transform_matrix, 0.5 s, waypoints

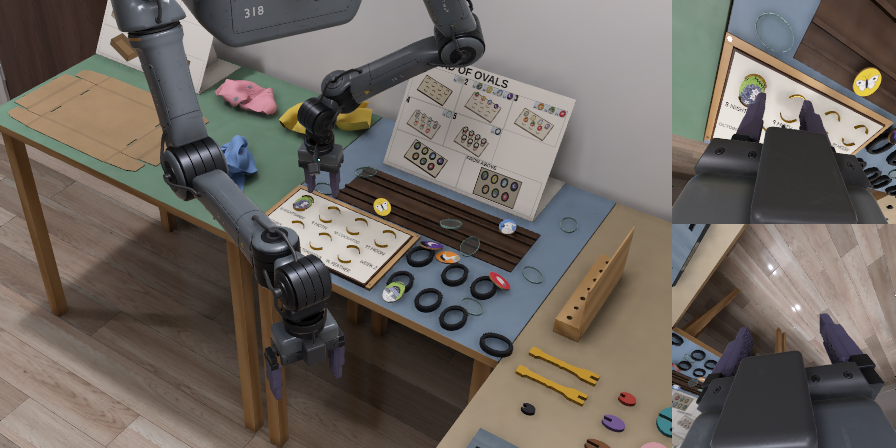R 537 -183 247, 0 0 -100, 0 -100 0, 94. L -128 151 69, -4 8 -100, 69 72 3, 49. Base. Camera 1437 -554 1361, -70 33 -63, 43 90 0
right matrix: 1.000 0.000 0.000 0.537 0.000 -1.000 0.000 -0.183 0.000 0.000 -1.000 0.247; gripper: 0.094
left matrix: -0.722 0.690 -0.043 -0.128 0.686 0.723 0.082 0.151 0.087 0.030 -0.996 0.069; gripper: 0.049
base: 0.000 0.000 0.000

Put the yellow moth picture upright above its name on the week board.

left matrix: -0.973 0.180 -0.145 -0.071 0.140 0.958 0.249 0.260 0.184 0.222 -0.958 0.061
